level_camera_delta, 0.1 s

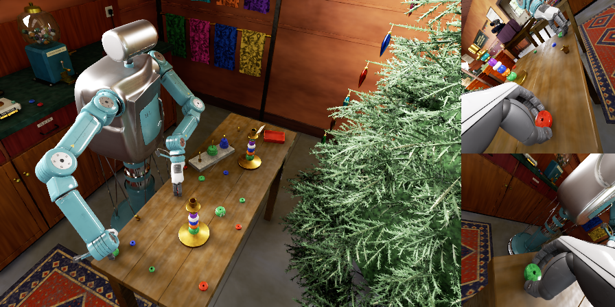R -381 996 590, 0 100 0, -23 0 97, 32, tips 15 22 124, 24 69 125, 7 70 125. L -186 995 909, 1 100 0, -23 0 97, 32, tips 15 -22 124, 24 -69 125, 6 -69 125. Base. Camera 1010, 4 64 77, 100 -6 0

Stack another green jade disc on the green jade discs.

R501502499500500500485t501506499i499497499m500497499 L500500501500500500485t501492499i499505499m500503499
